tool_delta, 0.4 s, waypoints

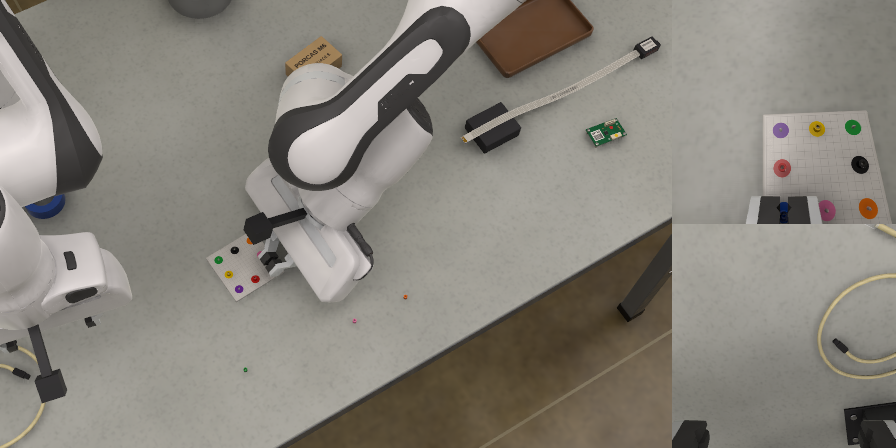R -296 1094 402, 4 100 -2, -95 3 -32, 80. L -56 1222 545, -61 69 -39, -54 0 84, 4. Camera 1248, 2 90 44, 100 -2 0

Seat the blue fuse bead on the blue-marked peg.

R500500500 L496500504500500500501
